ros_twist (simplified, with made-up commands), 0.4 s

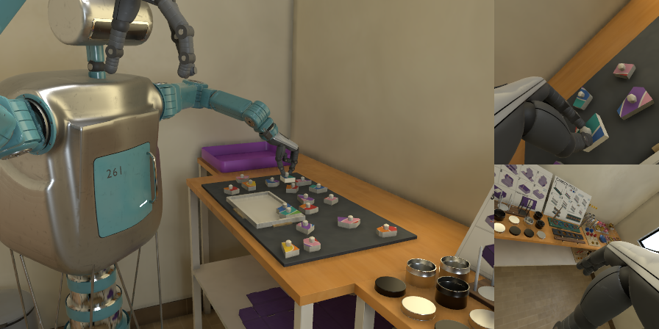R 467 -322 474, 0 0 -100, 100 0 0, 96, tips 15 -12 123, 21 106 124, 4 106 125. L 360 538 97, 0 0 -100, -67 -74 -1, 2, tips 15 -34 124, 16 -57 126, 6 -45 64. Base. Camera 810 -779 496, -40 88 -26, 91 41 0

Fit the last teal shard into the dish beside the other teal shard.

right_twist: {linear: {x: 0.000, y: 0.000, z: 0.000}, angular: {x: 0.00, y: 0.00, z: 0.00}}
right_gripper: {position: 0.096}
right_thumb: {thumb_x: 0.000, thumb_y: 0.000, thumb_z: 0.000}
right_index: {index_x: 0.000, index_y: 0.000, index_z: 0.000}
right_middle: {middle_x: 0.000, middle_y: 0.000, middle_z: 0.000}
left_twist: {linear: {x: 0.042, y: -0.230, z: 0.001}, angular: {x: 0.02, y: -0.01, z: -1.73}}
left_gripper: {position: 0.000}
left_thumb: {thumb_x: 0.000, thumb_y: 0.000, thumb_z: 0.000}
left_index: {index_x: 0.000, index_y: 0.000, index_z: 0.000}
left_middle: {middle_x: 0.000, middle_y: 0.000, middle_z: 0.000}
cmd_vel: {linear: {x: 0.000, y: 0.000}, angular: {z: 0.000}}
